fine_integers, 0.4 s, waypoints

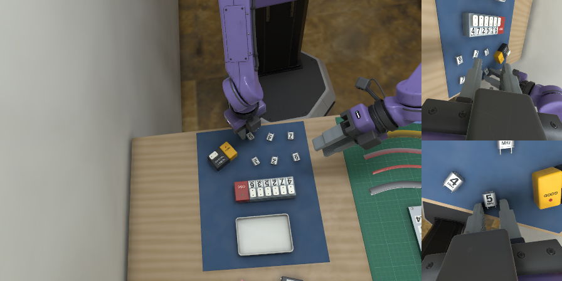R 472 -215 800, 0 0 -100, 42 -91 0, 25. L 604 -60 921, 7 -79 -60, -16 -61 78, 30. Camera 887 -254 1680, -42 -6 -91, 14 98 -13
47201,-21493,80024,30653,6717,-20,2509,60363,-5968,92145,22190,-1387,1609,2987

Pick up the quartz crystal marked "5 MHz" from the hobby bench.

47214,-21497,79534,30715,6744,70,2509,60340,-5964,92167,22188,-1391,1611,2987
